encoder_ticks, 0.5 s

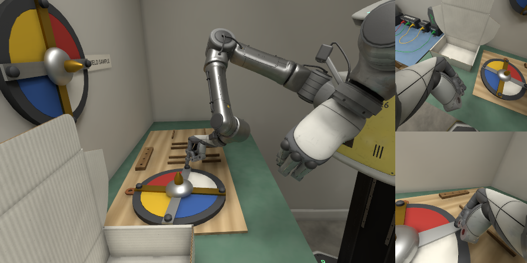R joints 111 52 -125 122 -127 87 -6, 581 -292 56, 48 -6 -87, 33 -91 25, 0, tips 22 47 87, 19 49 134, 6 47 80, -11 44 72. L joints 94 80 -68 125 -87 67 -73, 485 124 243, -7 -59 -80, -89 -33 32, 0, tips 22 -48 87, 19 -52 135, 6 -47 80, -11 -43 72. Torso joints 651. Base. Camera 747 447 452, -26 -90 -34, -96 29 -4
3312,2645,623,3432,606,3033,1976,0,22,47,87,19,49,134,6,47,80,-11,44,72,3121,2954,1270,3467,1052,2814,1212,0,22,-48,87,19,-52,135,6,-47,80,-11,-43,72,651,0,0,2048

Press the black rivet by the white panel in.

3290,2635,622,3415,596,3023,1979,0,23,48,87,18,53,135,7,47,80,-11,44,72,3122,2949,1269,3460,1053,2815,1209,0,23,-48,87,19,-52,135,6,-47,80,-11,-43,72,650,0,0,2048
